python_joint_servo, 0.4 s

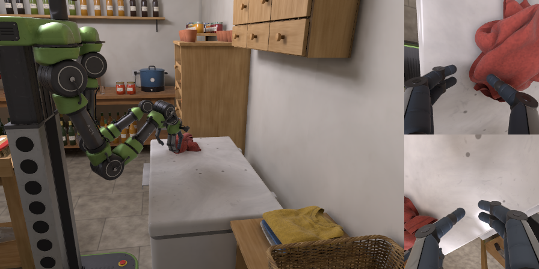R joints -39 13 113 10 -82 166, 468 117 951, 8 6 -99, -56 -82 -10, 22, tips 0 -20 145, 12 19 146, -12 19 146. L joints 24 -14 134 14 -70 164, 429 342 909, 20 2 -98, 97 12 20, 51, tips 0 35 145, 12 -34 147, -12 -33 146. Torso joints 607. Base. Camera 392 -1234 1484, 14 94 -32, 99 -14 1
right.servo_j([-0.680, 0.233, 1.976, 0.181, -1.429, 2.889])
right.gripper.move(0.022)
right.move_thumb(0.000, -0.020, 0.145)
right.move_index(0.012, 0.019, 0.146)
right.move_middle(-0.012, 0.019, 0.146)
left.servo_j([0.425, -0.253, 2.346, 0.247, -1.228, 2.867])
left.gripper.move(0.051)
left.move_thumb(0.000, 0.035, 0.145)
left.move_index(0.012, -0.034, 0.147)
left.move_middle(-0.012, -0.033, 0.146)
torso.move(0.607)
base.move(0.000, 0.000, 0.000)

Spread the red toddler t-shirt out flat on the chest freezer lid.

right.move_index(0.012, 0.020, 0.147)
right.move_middle(-0.012, 0.019, 0.147)
left.servo_j([0.425, -0.261, 2.330, 0.248, -1.204, 2.860])
left.move_middle(-0.012, -0.034, 0.146)
